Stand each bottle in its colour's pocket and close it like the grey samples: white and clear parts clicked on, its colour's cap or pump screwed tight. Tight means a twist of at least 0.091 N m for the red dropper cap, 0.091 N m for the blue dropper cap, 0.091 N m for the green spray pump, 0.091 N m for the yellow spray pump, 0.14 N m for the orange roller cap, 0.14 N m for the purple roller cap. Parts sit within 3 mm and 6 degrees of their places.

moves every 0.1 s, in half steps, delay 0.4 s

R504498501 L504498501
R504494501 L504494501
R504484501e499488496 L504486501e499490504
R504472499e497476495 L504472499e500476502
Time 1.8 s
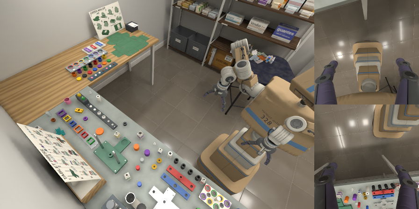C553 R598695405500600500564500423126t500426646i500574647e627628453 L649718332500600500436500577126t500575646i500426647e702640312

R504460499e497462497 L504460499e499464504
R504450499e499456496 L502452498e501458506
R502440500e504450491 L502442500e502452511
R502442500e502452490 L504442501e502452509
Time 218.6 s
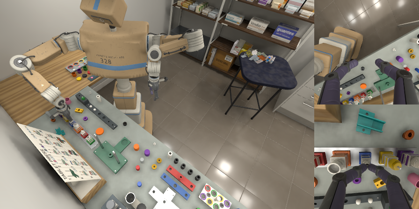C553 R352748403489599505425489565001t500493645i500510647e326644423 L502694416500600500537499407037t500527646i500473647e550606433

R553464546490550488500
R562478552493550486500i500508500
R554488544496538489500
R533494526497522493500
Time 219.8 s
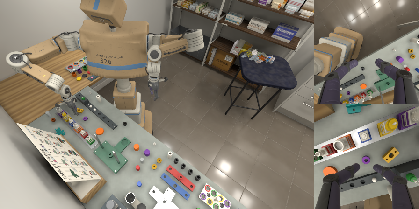C553 R365739413500600500453500588029t500477645i500522646e322642427 L502694416500600500537500407037t500527646i500473647e550606433

B484537465
B481543460
B481545458
R500498502 B483540462
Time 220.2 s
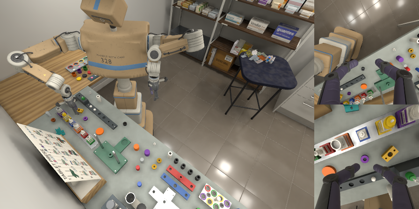C553 R366740416501600500455500589029t500477645i500522646e323642430 L503694416501600500535499406037t500527646i500473647e552606433

B486531470
B492517484
hold
hold
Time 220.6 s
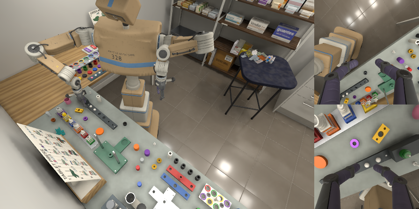C553 R377739433500600500465500594029t500477645i500523646e334642449 L514694418500600499525499403037t500527646i500473647e562606429

hold
hold
hold
hold
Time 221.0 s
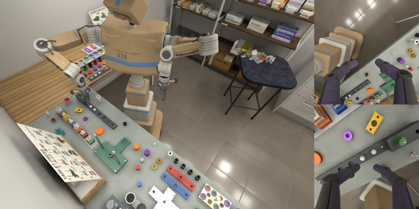C553 R380739437500600500469500595029t500477645i500523646e340642459 L516694417500600500520500402037t500527646i500473647e566605425

hold
hold
R509516498500506500500
R520536494500514500500
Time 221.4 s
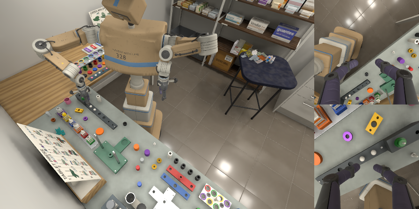C553 R381739438500600500469500595029t500477645i500523646e340642459 L516694417500600499521499402037t500527646i500473647e566606425

R526558491500526500500
R524564491500530500500
R516556493500526500500
R509542498498518500500
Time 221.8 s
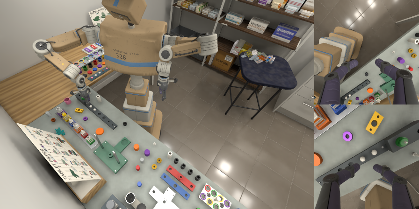C553 R382741437500600500472500596029t500477645i500523646e340643458 L516694417500600500521499402037t500527646i500473647e566606425

R504522501
hold
R500498502500500500500
hold
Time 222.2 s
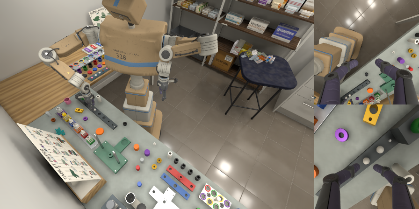C553 R386754435500600501490499599029t500477645i500523646e346652453 L516694417500600500520499402037t500527646i500473647e566606425

hold
hold
hold
R502518502
R501536504t500504500i500495500
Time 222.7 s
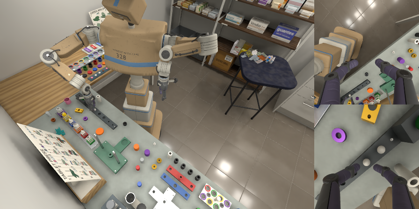C553 R386756435500600500492500600029t500477645i500523646e346654453 L516694417500600500520500402037t500527646i500473647e566606425

R501532504
hold
Rt500504501i500495500
Ri500495500
R500498502t500504500
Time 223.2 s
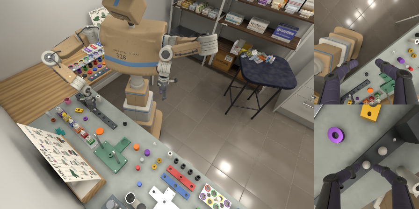C553 R386761435500600500492500600026t500479645i500521646e347657453 L516694417500600500520499402037t500527646i500473647e566606425

Rt500502499i500498499
Rt500505498i500493497
R500494500t500509497i500488495
R498474498t500510496i500486494
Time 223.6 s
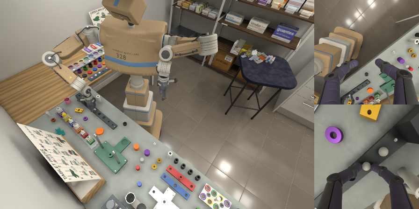C553 R386761435500600500492500600017t500482647i500516647e347658453 L516694417500600500520499402037t500527646i500473647e566606425

R494448489t500510496i500486495
R484426468e493448496
R472414443e495438495
R459424424e502442492
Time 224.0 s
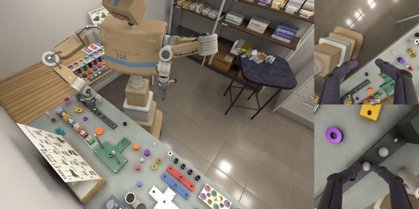C553 R386761435500600500492500600015t500484646i500515646e347658453 L516694417500600500520500402037t500527646i500473647e566606425

R451442414
R448462401
R450476393
R456488392
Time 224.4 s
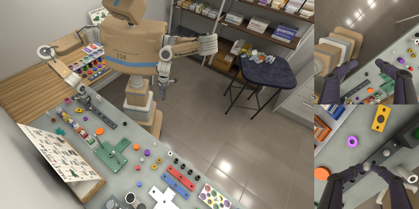C553 R380745424500600500492500600014t500484646i500515646e345646453 L516694417500600500520499402037t500527646i500473647e566605425

R461498399
R471512426
R483520457
R493516484
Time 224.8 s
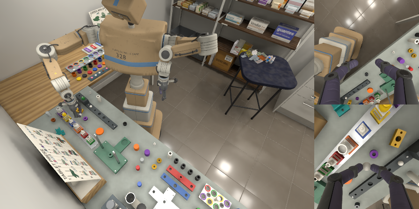C553 R370739403501600501492499600014t500484646i500515646e352642447 L516694417500600499520499402037t500527646i500473647e566605425

hold
hold
hold
hold
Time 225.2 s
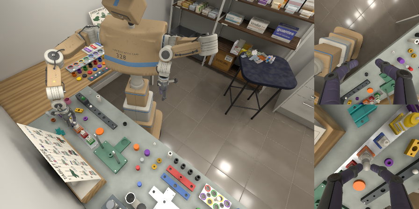C553 R365742392501600501492499600014t500484646i500515646e361646441 L516694417500600499520499402037t500527646i500473647e566605425

hold
hold
R499498506
hold
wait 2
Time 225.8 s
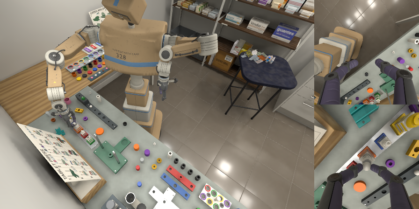C553 R365743392500600500492500600014t500484646i500515646e362647440 L516694417500600500520500402037t500527646i500473647e566605425

R501500504
R501504504
R502508502
R502508502
R501510504
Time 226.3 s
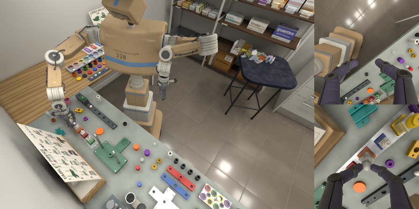C553 R365743392500600500492500600014t500484646i500515646e361647440 L516694417500600500520500402037t500527646i500473647e566605425

R501508506
R501504504
R501496504
hold
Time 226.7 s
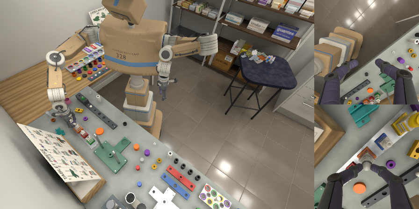C553 R365745392500600500492500600014t500484646i500515646e362648440 L516694417500600500520499402037t500527646i500473647e566605425

hold
hold
hold
hold
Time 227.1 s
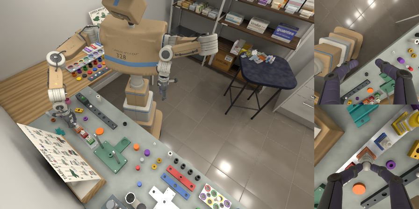C553 R365746392500600500492500600014t500484646i500515646e362649440 L516694417500600500520499402037t500527646i500473647e566605425

R502496502t500507498i500488496
Rt500503499i500495499
Rt500499500i500501500
R501492504t500497500i500503500
R501476504t500495500i500505500
R502460511t500499500i500501500
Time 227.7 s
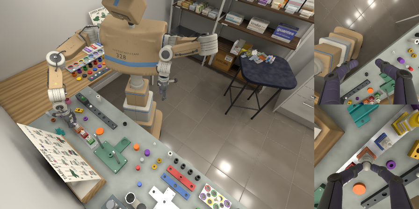C553 R365746392500600500492500600015t500484646i500515646e362649440 L516694417500600500520499402037t500527646i500473647e566605425

R508462539t500496500i500505500
R516474569
R522490605
R528502625t500498500
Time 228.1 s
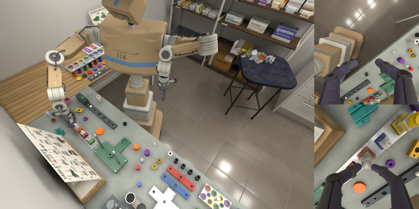C553 R365742393500600500492500600023t500480646i500519647e360646441 L516694417500600500520500402037t500527646i500473647e566605425

R532514636
R534526636502504498500
R528544633502508498500e466528544
R522558617502512500500
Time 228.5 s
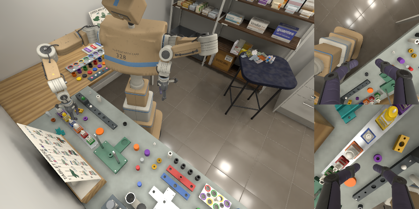C553 R369739411500600499492501600029t500477646i500522647e346643452 L516694417500600500520500402037t500527646i500473647e566605425

R512560585502512500500
R505554552500508498500
R501532523
hold
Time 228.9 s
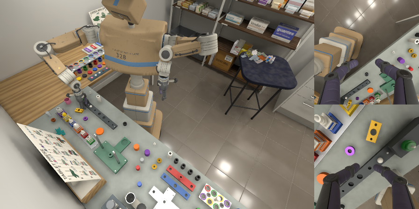C553 R375748437500600500497500600030t500476646i500523647e338648461 L516694417500600500520499402037t500527646i500473647e566605425

R502498502
hold
R502500502
R502518502
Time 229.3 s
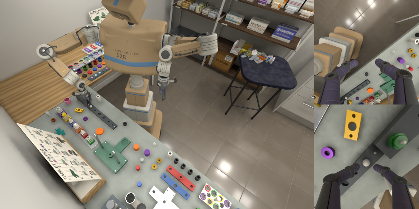C553 R376756443500600500500500600030t500476646i500523647e337653464 L516694417500600500520500402037t500527646i500473647e566605425

R503536503t500505500i500495500
R503530503
R502512500t500505500i500495500
Rt500505500i500495500
Rt500505500i500495500
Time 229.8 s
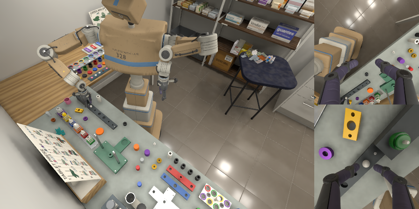C553 R376760443500600500500500600029t500477646i500522647e338656464 L516694417500600499520499402037t500527646i500473647e566605425

Rt500505500i500495500
Rt500502499i500497499
Rt500506497i500491496
R502492502t500509496i500486494
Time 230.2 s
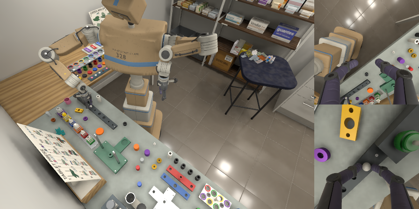C553 R376762443500600500500500600017t500483646i500517647e339657463 L516694417500600500520499402037t500527646i500473647e566605425

R496468501t500510496i500485494
R484440499t500510496
R455418490
R424414481
